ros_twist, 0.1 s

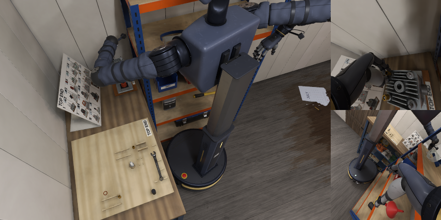R 17 -465 242, 0 0 -100, 13 99 0, 96, tips 15 -12 123, 21 106 124, 4 106 125, -13 107 122, -28 104 102. L 644 274 187, -1 1 -100, -97 -23 1, 7, tips 15 -33 125, 24 -56 126, 6 -53 125, -9 -40 66, -21 -39 59. Base. Camera -430 560 1135, 47 -30 -83, -59 -81 -4

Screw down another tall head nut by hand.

right_twist: {linear: {x: 0.000, y: 0.000, z: 0.000}, angular: {x: 0.00, y: 0.00, z: 0.00}}
right_gripper: {position: 0.096}
right_thumb: {thumb_x: 0.000, thumb_y: 0.000, thumb_z: 0.000}
right_index: {index_x: 0.000, index_y: 0.000, index_z: 0.000}
right_middle: {middle_x: 0.000, middle_y: 0.000, middle_z: 0.000}
right_ring: {ring_x: 0.000, ring_y: 0.000, ring_z: 0.000}
right_little: {little_x: 0.000, little_y: 0.000, little_z: 0.000}
left_twist: {linear: {x: 0.005, y: 0.000, z: -0.004}, angular: {x: 0.00, y: -0.03, z: -1.48}}
left_gripper: {position: 0.000}
left_thumb: {thumb_x: 0.005, thumb_y: -0.035, thumb_z: -0.008}
left_index: {index_x: -0.008, index_y: 0.028, index_z: -0.007}
left_middle: {middle_x: -0.005, middle_y: 0.016, middle_z: -0.007}
left_ring: {ring_x: 0.000, ring_y: 0.000, ring_z: 0.000}
left_little: {little_x: 0.005, little_y: -0.001, little_z: -0.011}
cmd_vel: {linear: {x: 0.000, y: 0.000}, angular: {z: 0.00}}
